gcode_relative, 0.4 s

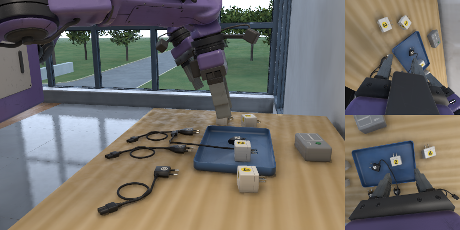R 646 -65 128, 25 -3 -97, -10 -100 0, 62. L 604 150 147, 46 -16 -87, 57 -71 42, 52. Camera 603 -741 302, -10 96 -27, 100 10 -2

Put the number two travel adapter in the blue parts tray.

M2
